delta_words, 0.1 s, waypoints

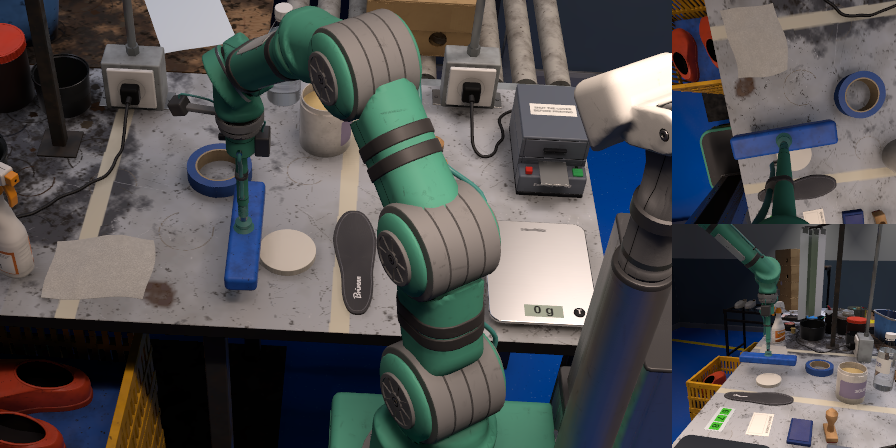R -102 1256 1231, 0 100 0, 2 0 100, 0. Camera 2133, 2 71 70, 100 -3 0

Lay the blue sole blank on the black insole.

R right 76 up 9 near 6 cw 1
